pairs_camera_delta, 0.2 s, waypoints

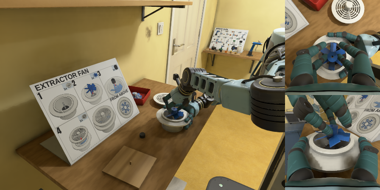R 152 101 872, -81 34 -48, -59 -38 71, 112, tips 20 -68 130, 19 71 129, -19 70 130, -19 -70 129. L 137 48 846, -20 50 84, 95 -13 30, 29, tips 19 23 131, 19 -23 131, -19 -19 132, -19 19 132. Base. Camera 520, 2 -89 -45

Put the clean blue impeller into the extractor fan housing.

R: position x=+0 y=+4 z=+2 rotation rx=+0.1 ry=+0.2 rz=-0.3 thumb thumb_x=-2 thumb_y=+0 thumb_z=+0 index index_x=+0 index_y=+0 index_z=+0 middle middle_x=+0 middle_y=+1 middle_z=+0 ring ring_x=+0 ring_y=+0 ring_z=+0 | L: position x=-1 y=+7 z=+3 grip=+1 index index_x=+0 index_y=+0 index_z=+0 middle middle_x=+0 middle_y=+18 middle_z=-7 ring ring_x=+0 ring_y=-17 ring_z=-6 | base forward=+0 left=+0 turn_left=+0.0
